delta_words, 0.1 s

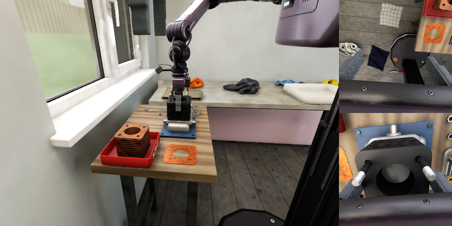R 37 264 711, 0 100 0, 13 0 99, 100. L -25 -16 292, 0 100 0, 14 0 99, 110. Base. Camera 383, -1 40 92, 100 2 0

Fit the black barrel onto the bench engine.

R down 1 tipaway 0 open 10 L right 0 tipaway 0 B500500500
